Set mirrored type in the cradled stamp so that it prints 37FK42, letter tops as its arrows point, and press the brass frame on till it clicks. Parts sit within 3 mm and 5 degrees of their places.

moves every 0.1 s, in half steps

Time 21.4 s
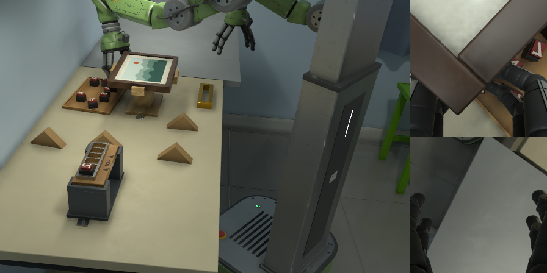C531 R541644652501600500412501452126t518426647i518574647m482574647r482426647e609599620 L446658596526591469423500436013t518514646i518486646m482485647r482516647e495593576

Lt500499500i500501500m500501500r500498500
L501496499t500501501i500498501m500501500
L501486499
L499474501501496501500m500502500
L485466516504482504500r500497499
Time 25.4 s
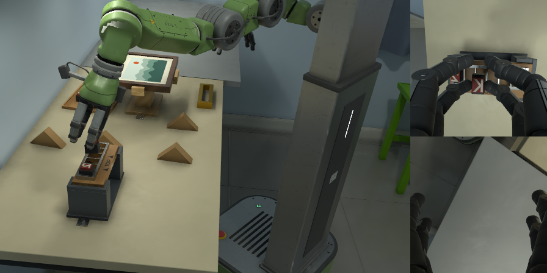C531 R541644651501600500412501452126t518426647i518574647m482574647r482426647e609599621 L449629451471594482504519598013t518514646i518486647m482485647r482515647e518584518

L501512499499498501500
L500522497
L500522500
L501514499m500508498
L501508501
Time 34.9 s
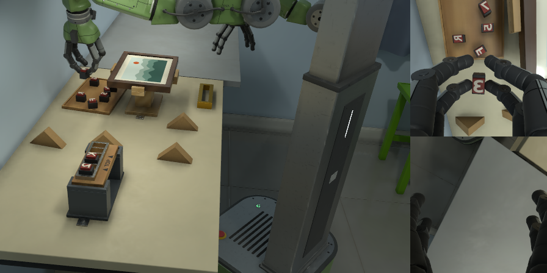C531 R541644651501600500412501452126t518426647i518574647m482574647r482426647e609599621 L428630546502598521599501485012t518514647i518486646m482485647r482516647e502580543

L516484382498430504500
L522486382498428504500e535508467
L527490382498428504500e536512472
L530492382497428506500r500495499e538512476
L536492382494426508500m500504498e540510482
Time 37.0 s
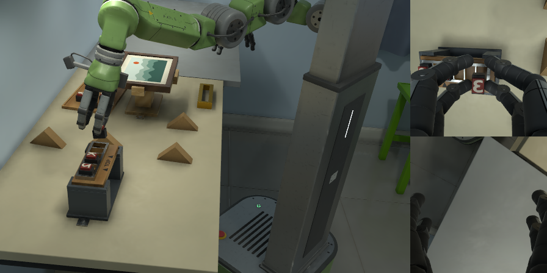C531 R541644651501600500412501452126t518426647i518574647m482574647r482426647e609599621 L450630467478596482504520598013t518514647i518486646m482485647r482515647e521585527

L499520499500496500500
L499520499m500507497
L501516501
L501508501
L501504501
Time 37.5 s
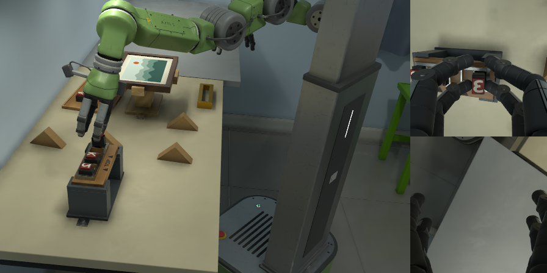C531 R541644651501600500412501452126t518426647i518574647m482574647r482426647e609599621 L449635466478596482502519598013t518514647i518486646m482485647r482515647e521587527

L500500503
L500500506r500492497
L500500506
L500500503503500503500m500507497
L501500499512502508500
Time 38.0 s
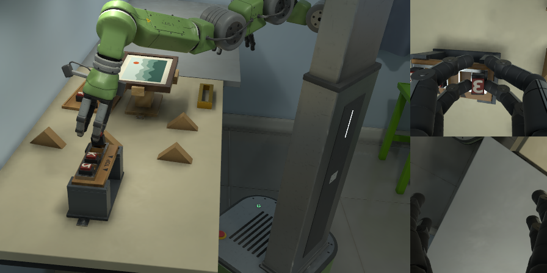C531 R541644651501600500412501452126t518426647i518574647m482574647r482426647e609599621 L448635467477596483502518598013t518514647i518486646m482485646r482514646e521587527

L506502495519502512500m500508497
L509504492521502514500
L507506490519500512500
L506506492514500509500
L504504496508500506500m500509498
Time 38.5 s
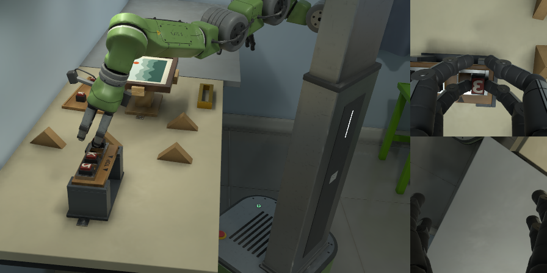C531 R541644651501600500412501452126t518426647i518574647m482574647r482426647e609599621 L449637466467594499502502600013t518514647i518486646m482485646r482514646e522586523

L503500500504500504500r500493498
hold
Lm500509497
Lm500509497
Lt500503500i500497500m500506497r500495497
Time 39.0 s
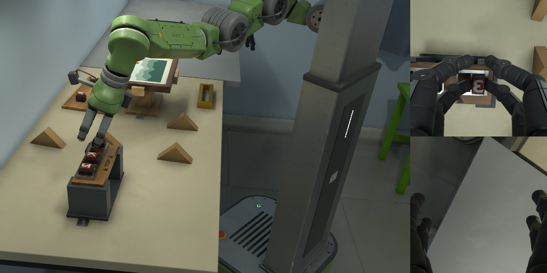C531 R541644651501600500412501452126t518426647i518574647m482574647r482426647e609599621 L449637465466594500502501600013t518514647i518486646m482485647r482515647e522586523

Lt500506500i500494500m500502497r500499498
Lm500501497r500500498
Lm500500498r500500498
Lm500500499r500501499
L503498500m500499500
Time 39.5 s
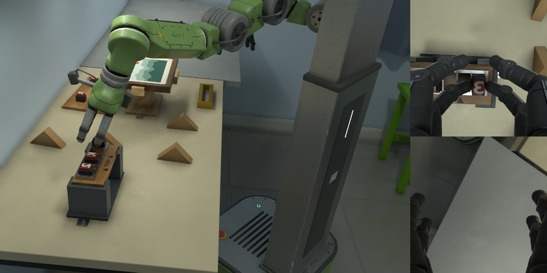C531 R541644651501600500412501452126t518426647i518574647m482574647r482426647e609599621 L449637466466594500502501600024t518520647i518480646m482484645r482517645e522586523

Lm500498501r500501500
Lm500497501r500502501
L503496500m500497502
L501488501m500497501r500502501
L501478501
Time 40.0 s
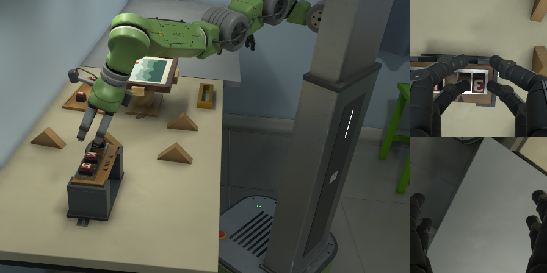C531 R541644651501600500412501452126t518426647i518574647m482574647r482426647e609599621 L450635465466594500502501600024t518520647i518480646m482481646r482519646e522586523

L501466501r500501501
L503460503500502500500
L498462510500512500500
L493470522500528497500t500503500i500497500m500497500r500503500
L484482545499554496500t500506500i500493500m500494500r500506500
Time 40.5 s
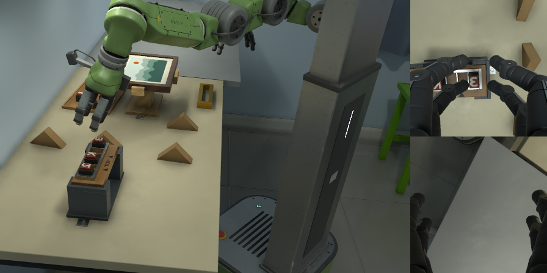C531 R541644651501600500412501452126t518426647i518574647m482574647r482426647e609599621 L448627469467594505517501598027t518522647i518479646m482479646r482521647e521582522

L478494564499578496500t500506500i500494500r500506500
L475500573499590496500
L474502575497592494500
L477504576496590496500
L480502573497590497500
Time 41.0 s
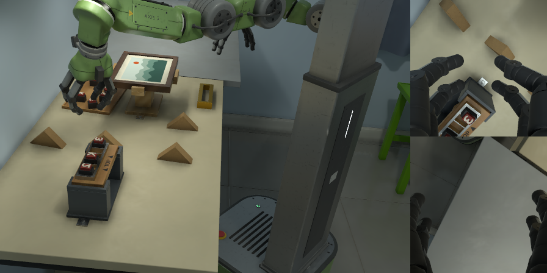C531 R541644651501600500412501452126t518426647i518574647m482574647r482426647e609599621 L442628489485596523585501553037t518527647i518474646m482474646r482526647e513579522

L482502571497590497500
L483500570496590498500
L486502567496592498500
L486504565497590500500
L488504563499590501500e471490524
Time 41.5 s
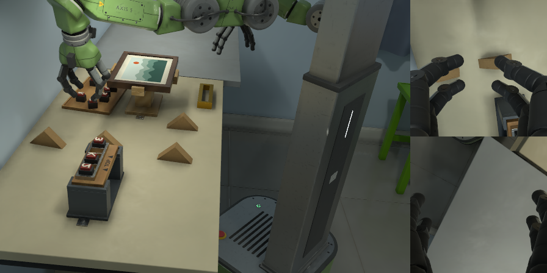C531 R541644651501600500412501452126t518426647i518574647m482574647r482426647e609599621 L437629508507597523596500471037t518527647i518474646m482474646r482526647e503577526

L491506560499590501500e476486527
L492510559500590503500e478488529
L491512558501590501500e478494529
L491514558503590500500e476500530
L489514556504590499500e478502532
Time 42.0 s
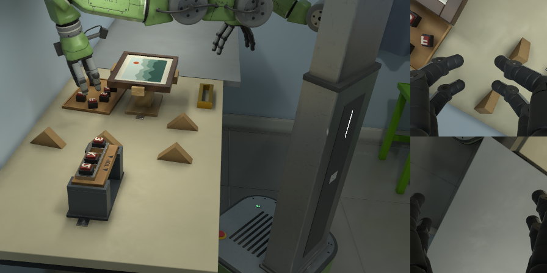C531 R541644652501600500412501452126t518426647i518574647m482574647r482426647e609598621 L435632523522597511541501409037t518527647i518474646m482474646r482526647e496574534

L489516553504590499500e479504533
L487516553503590500500e480504535
L485516555501590499500
L484516556502590496500
Re499498501 L481518553502590496500e483520540
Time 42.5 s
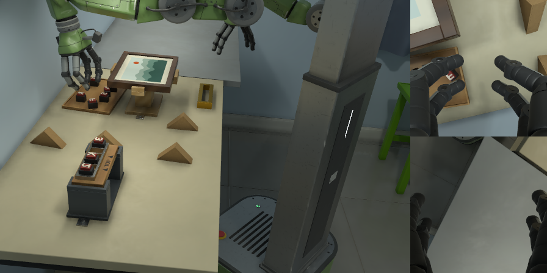C531 R541644652501600500412501452126t518426647i518574647m482574647r482426647e609599621 L430637538527596492458504409037t518527647i518474646m482474646r482526647e491577544

L480524552502588496500
L487534548497580494500
L496542539493572493500
L503546533490562493500
L505542528492552494500
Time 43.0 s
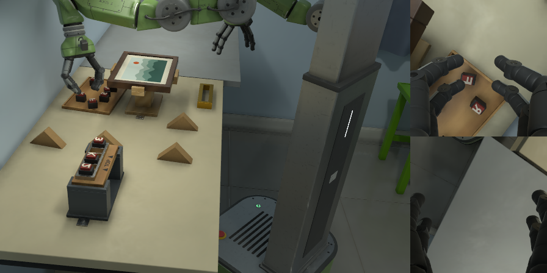C531 R541644652501600500412501452126t518426647i518574647m482574647r482426647e609599620 L427648548521593470411506456037t518527647i518474646m482474646r482526647e490586554

L505532520493538495500
L505520512494524497500
L504508504497512500500
hold
hold
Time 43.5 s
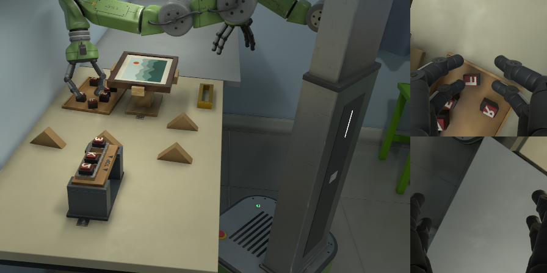C531 R541644651501600500412501452126t518426647i518574647m482574647r482426647e609599620 L427652550518592464405507470037t518527647i518474646m482474646r482526647e492590557

hold
L503498500
hold
L508504500
L514510501
L515518502
L513524502
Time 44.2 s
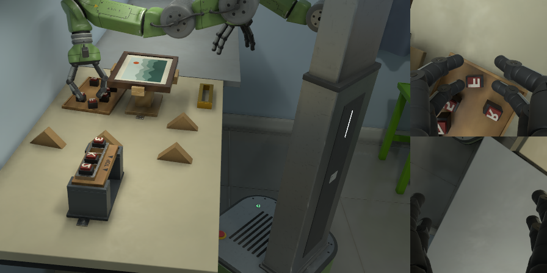C531 R541644651501600500412501452126t518426647i518574647m482574647r482426647e609599620 L429654550518592464405507470037t518527647i518474646m482474646r482526647e494592557

L510524502
L504518502t500497500i500502500m500502500r500497500
L503510500t500495500i500504500m500505500r500495500
Lt500495500i500504500r500495500
Lt500495500i500504500m500505500r500495500
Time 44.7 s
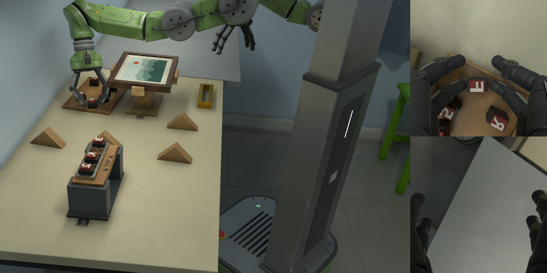C531 R541644652501600500412501452126t518426647i518574647m482574647r482426647e609599620 L430659550518592464405507470030t518522647i518477646m482477646r482522647e494594557

Lt500498500i500502500m500502500
Lt500495498i500507498m500507498r500492497
Lt500492497i500512496m500513496r500486495
Lt500500501i500501501m500502500r500499500
L500496500t500503502i500497502
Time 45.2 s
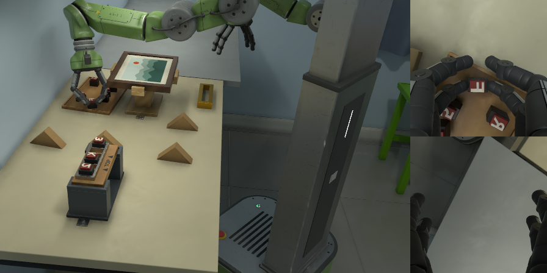C531 R541644652501600500412501452126t518426647i518574647m482574647r482426647e609599620 L430659550518592464405507470013t518515645i518486644m482479646r482520646e494594557

L500486500
L497472497501496501500t500502500m500503500
L491454487506482503500
L487442474511466506500r500498499
L492440459517444512500m500503499
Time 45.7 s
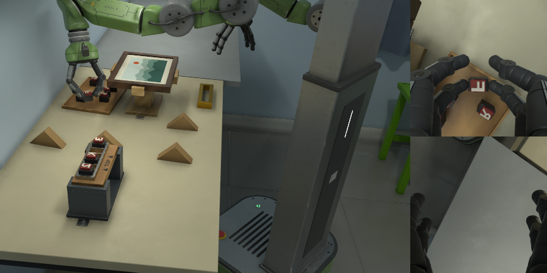C531 R541644652501600500412501452126t518426647i518574647m482574647r482426647e609599620 L428650548520594471409506458023t518520647i518481647m482479647r482521647e492589554

L502446446518424516500m500503499r500497499
L509454445514414515500
L512462448507412510500m500503499
L513472452498410504500m500504499r500496499
L514478457497410500500
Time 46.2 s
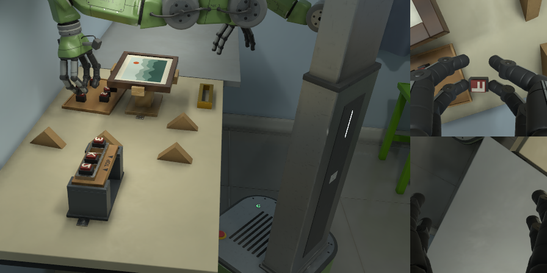C531 R541644651501600500412501452126t518426647i518574647m482574647r482426647e609599620 L429639534521598495464503407023t518520647i518481647m482480647r482521647e493580543

L513478458497410497500
L510480458497408497500r500495499
L509480456497408497500e501474469
L510482455497410497500e507482469
Re500504500 L512482454499410499500r500495499e511490468
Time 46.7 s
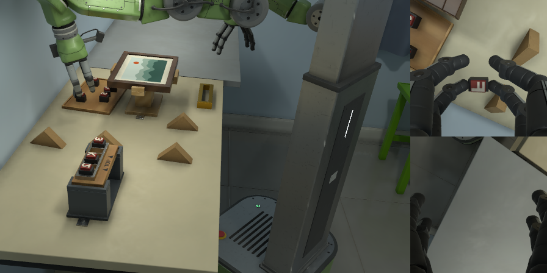C531 R541644651501600500412501452126t518426647i518574647m482574647r482426647e609598620 L431634523520597511547501412023t518520647i518481647m482480647r482521647e494572534

L512484454500410497500m500504498e515496469
L512486451500410497500e520502471
L510486449499410499500m500505498r500494498e525500474
L515490448499408499500e529500478
L515488445500408500500
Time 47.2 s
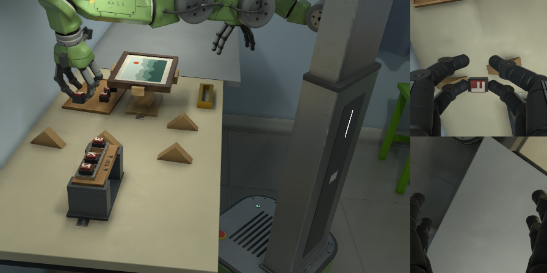C531 R541644651501600500412501452126t518426647i518574647m482574647r482426647e609599621 L434631510506597523598499478023t518520647i518481647m482480646r482520647e500572527

L515490445500410500500
L515490443501410499500e530510486
L515490440501410499500r500494498e530512488
L517490438499410499500e530506491
L517490438499410499500m500506499e527504494
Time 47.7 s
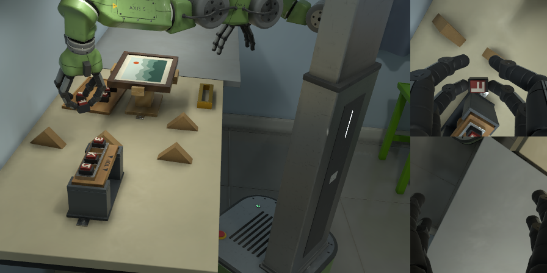C531 R541644651501600500412501452126t518426647i518574647m482574647r482426647e609599621 L437629494487597520580498559023t518520647i518481647m482480646r482520647e509573524

Re500498500 L518490437500410500500e526514495
L519490436500410500500e523512495
Re500496500 L522490436500408500500r500494498e520516495
L522490436500410500500e516510496
L524492437500410500500m500507498e512502495
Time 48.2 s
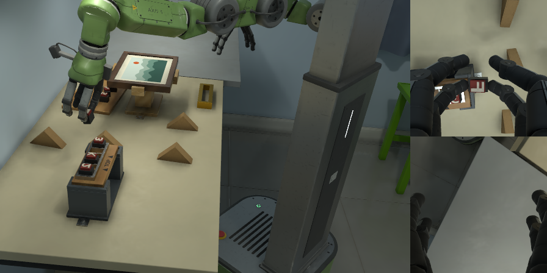C531 R541644651501600500412501452126t518426647i518574647m482574647r482426647e609598621 L441627476476597505508497600023t518520647i518481647m482479647r482520647e515576522

Re500496500 L524494440503410500500e509504495
Re500496500 L525498444503408500500e505510493
L523498449501408499500e500506494
L524498453501410499500
L526500454501410501500m500508498
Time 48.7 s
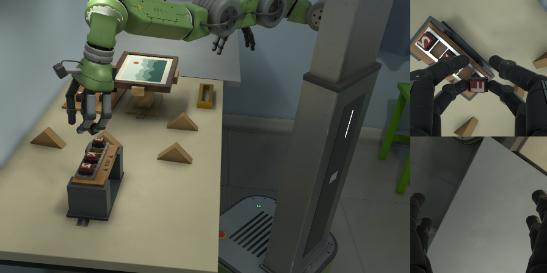C531 R541644651501600500412501452126t518426647i518574647m482574647r482426647e609598620 L447626460481597488430495571023t518520647i518481647m482480647r482520647e515576520

L526500457501410501500
L524502464501418501500r500493498
L521504470501430501500
L515512481501452501500
L507516490500476500500
